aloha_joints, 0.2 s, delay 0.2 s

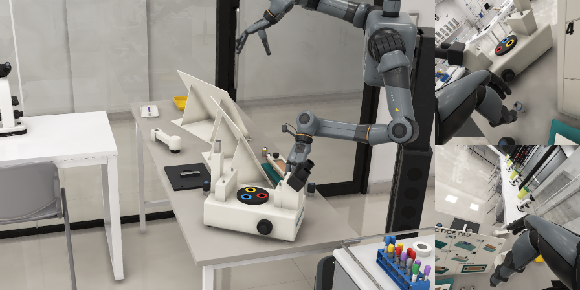R joints 97 38 -66 87 -113 87 -111, 563 68 493, 0 0 -100, 100 0 0, 96, tips 17 -13 122, 29 106 123, 6 107 125, -18 107 121. L joints -20 27 -23 114 -19 -93 104, 361 352 91, 0 -2 -100, -19 -98 1, 36, tips 17 -21 123, 26 -73 124, 6 -73 124, -13 -40 66. Torso joints 845. Base. Camera 279 2343 1059, 17 -90 -39, -98 -19 2
[-0.354, 0.466, -0.396, 1.982, -0.332, -1.616, 1.818, 0.38, 0.017, -0.021, 0.123, 0.026, -0.073, 0.124, 0.006, -0.073, 0.124, -0.013, -0.040, 0.066, 1.689, 0.667, -1.159, 1.524, -1.969, 1.516, -1.943, 1.00, 0.017, -0.013, 0.122, 0.029, 0.106, 0.123, 0.006, 0.107, 0.125, -0.018, 0.107, 0.121, 0.845, 0.000, 0.000, 0.000]

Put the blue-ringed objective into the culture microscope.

[-0.336, 0.452, -0.408, 1.891, -0.340, -1.552, 1.846, 0.39, 0.017, -0.020, 0.123, 0.026, -0.074, 0.125, 0.006, -0.074, 0.124, -0.013, -0.040, 0.067, 1.689, 0.667, -1.158, 1.524, -1.969, 1.516, -1.942, 1.00, 0.017, -0.013, 0.122, 0.029, 0.106, 0.124, 0.006, 0.107, 0.125, -0.018, 0.107, 0.121, 0.845, 0.000, 0.000, 0.000]
